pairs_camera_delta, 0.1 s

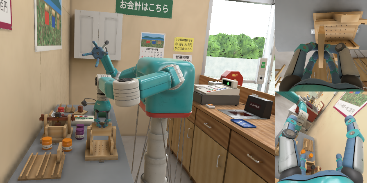R -259 -228 1404, -4 25 -97, -100 5 5, 126, tips 0 -73 123, 72 0 123, 0 72 123, -72 0 123. L -174 163 1124, -6 98 18, -80 -16 58, 14, tips 0 14 121, 13 0 122, 0 -14 122, -14 0 122. Base. Camera 1332, 6 -98 -19

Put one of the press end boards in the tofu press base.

R: position x=+0 y=+0 z=+0 | L: position x=+0 y=+33 z=+9 rotation rx=+0.1 ry=-1.6 rz=-0.3 grip=-14 thumb thumb_x=+0 thumb_y=-19 thumb_z=-13 index index_x=-30 index_y=+0 index_z=-23 middle middle_x=+0 middle_y=+30 middle_z=-22 ring ring_x=+32 ring_y=+0 ring_z=-24 | base forward=+0 left=+0 turn_left=+0.0
